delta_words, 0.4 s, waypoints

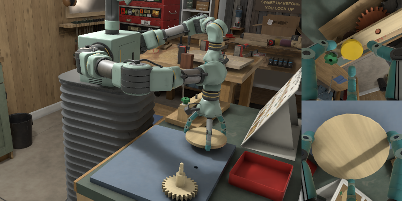R 223 509 995, 0 100 0, 8 0 100, 142, tips 0 -82 146, 69 38 146, -69 38 146. L 306 412 1392, 0 100 0, -57 0 -82, 70, tips 0 43 147, 37 -21 147, -37 -21 147. Base. Camera 565, 1 35 94, 100 -4 0

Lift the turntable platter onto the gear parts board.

R up 14 tipaway 0t500495499i505503499m495503499 L down 19 ccw 1 open 1t500500500i500499500m500499500 B500500500
